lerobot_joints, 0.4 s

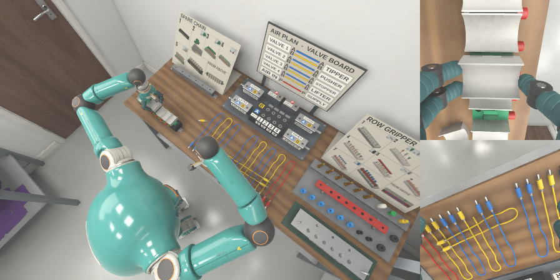R joints 127 39 -55 103 112 -109 8, 372 11 1088, 0 0 -100, 0 100 0, 126, tips 0 -75 146, 12 74 147, -12 74 147. L joints -28 85 69 119 -79 105 -142, 296 489 968, 2 0 -100, -95 -30 -2, 53, tips 0 36 146, 12 -34 147, -12 -33 147. Torso joints 404. Base. Camera 305 -184 1905, 14 34 -93, 86 -51 -6
{"right_j1.pos": 126.6, "right_j2.pos": 39.1, "right_j3.pos": -55.2, "right_j4.pos": 102.7, "right_j5.pos": 112.4, "right_j6.pos": -108.7, "right_j7.pos": 8.4, "right_grip.pos": 100, "right_thumb_x.pos": 0.0, "right_thumb_y.pos": -74.9, "right_thumb_z.pos": 145.6, "right_index_x.pos": 11.5, "right_index_y.pos": 73.6, "right_index_z.pos": 146.7, "right_middle_x.pos": -11.5, "right_middle_y.pos": 73.6, "right_middle_z.pos": 146.7, "left_j1.pos": -27.7, "left_j2.pos": 85.2, "left_j3.pos": 69.0, "left_j4.pos": 119.3, "left_j5.pos": -79.2, "left_j6.pos": 104.7, "left_j7.pos": -141.8, "left_grip.pos": 42, "left_thumb_x.pos": 0.0, "left_thumb_y.pos": 36.3, "left_thumb_z.pos": 145.6, "left_index_x.pos": 11.5, "left_index_y.pos": -34.5, "left_index_z.pos": 146.7, "left_middle_x.pos": -11.5, "left_middle_y.pos": -33.5, "left_middle_z.pos": 146.8, "t1.pos": 403.8, "forward.pos": 0.0, "left.pos": 0.0, "turn_left.pos": 0.0}

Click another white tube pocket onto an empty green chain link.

{"right_j1.pos": 126.6, "right_j2.pos": 39.1, "right_j3.pos": -55.2, "right_j4.pos": 102.7, "right_j5.pos": 112.4, "right_j6.pos": -108.7, "right_j7.pos": 8.4, "right_grip.pos": 100, "right_thumb_x.pos": 0.0, "right_thumb_y.pos": -74.9, "right_thumb_z.pos": 145.6, "right_index_x.pos": 11.5, "right_index_y.pos": 73.6, "right_index_z.pos": 146.8, "right_middle_x.pos": -11.5, "right_middle_y.pos": 73.6, "right_middle_z.pos": 146.8, "left_j1.pos": -27.7, "left_j2.pos": 85.2, "left_j3.pos": 68.6, "left_j4.pos": 119.5, "left_j5.pos": -79.4, "left_j6.pos": 104.4, "left_j7.pos": -142.2, "left_grip.pos": 31, "left_thumb_x.pos": 0.0, "left_thumb_y.pos": 33.0, "left_thumb_z.pos": 145.4, "left_index_x.pos": 11.5, "left_index_y.pos": -32.0, "left_index_z.pos": 146.5, "left_middle_x.pos": -11.5, "left_middle_y.pos": -31.1, "left_middle_z.pos": 146.6, "t1.pos": 403.8, "forward.pos": 0.0, "left.pos": 0.0, "turn_left.pos": 0.0}
